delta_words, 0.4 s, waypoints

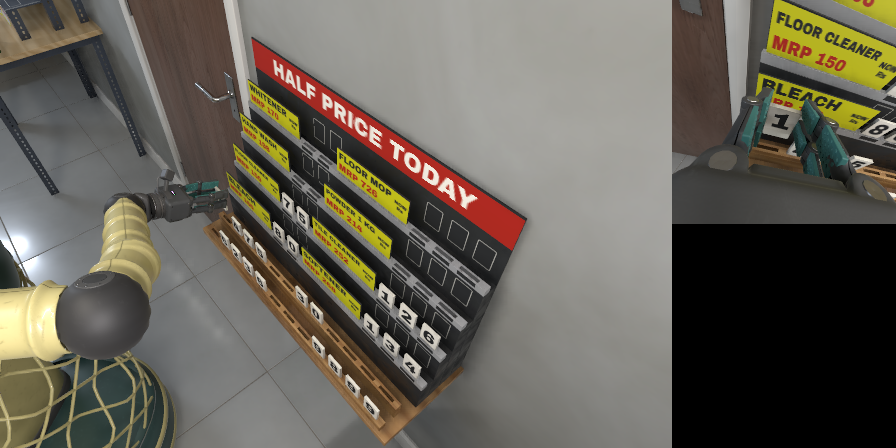R -317 833 852, 73 35 60, 64 -1 -77, 39. Base. Camera 989, 0 74 67, 100 1 0

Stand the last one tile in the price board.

R right 49 up 47 near 48 tipaway 1 close 9 B500500500
